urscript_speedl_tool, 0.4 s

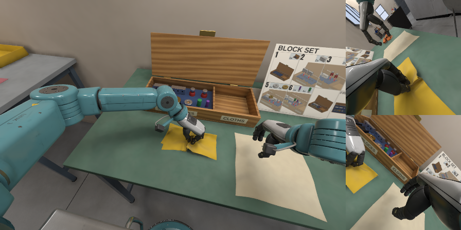R 279 389 219, 0 100 0, 20 0 98, 46, tips 15 16 124, 21 77 126, 4 78 125. L 77 477 291, 0 100 0, -98 0 21, 0, tips 13 -38 125, 22 -50 125, 5 -51 125. Base. Head 12 48. Camera 493, 0 74 67, 100 0 0

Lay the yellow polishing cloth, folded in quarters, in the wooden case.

speedl(in_tool([0.000, 0.000, 0.000, 0.00, 0.00, 0.00]), a=5) # right
rq_move(132) # right
set_thumb([0.000, 0.000, 0.000]) # right
set_index([0.000, 0.000, 0.000]) # right
set_middle([0.000, 0.000, 0.000]) # right
speedl(in_tool([0.001, 0.000, -0.014, 0.01, -0.01, 0.00]), a=5) # left
rq_move(255) # left
set_thumb([-0.002, -0.003, -0.002]) # left
set_index([0.000, 0.000, 0.000]) # left
set_middle([0.000, 0.000, 0.000]) # left
set_base([0.000, 0.000, 0.000])
set_head([0.00, 0.00])
